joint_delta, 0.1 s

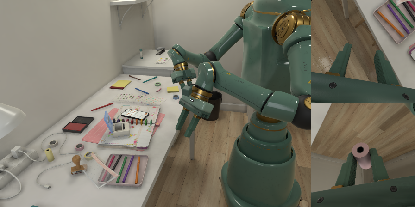R joints 47 2 -44 89 104 -123 -23, 415 68 904, -25 49 -84, -83 -55 -7, 25. L joints 22 60 -20 125 71 -115 -71, 456 401 933, 44 29 -85, 56 -83 1, 41. Torso joints 328. Base. Camera 477 1054 1382, 9 -88 -46, -100 -6 -7

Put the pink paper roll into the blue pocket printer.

R500500500499500500499495 L501499499499500500500500 B526525479
